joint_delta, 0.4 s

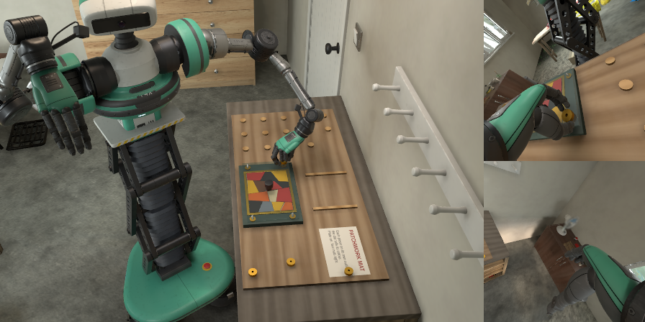R joints 120 43 -66 65 -103 106 -160, 506 -305 691, 0 0 -100, 100 0 0, 96, tips 15 -12 123, 21 106 124, 4 106 125, -13 107 122, -28 104 102. L joints -4 77 -27 83 119 -75 -120, 266 434 64, -2 -4 -100, 21 98 -4, 28, tips 16 -25 125, 24 -68 126, 7 -68 125, -9 -40 62, -22 -40 55. Torso joints 442. Base. Camera 1401 -437 1319, -64 39 -66, 54 84 -4

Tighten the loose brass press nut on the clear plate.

R500500500501500500500500 L506496498497493492493493t500499500i500507500m500506500r500499504l501501504 B500500500
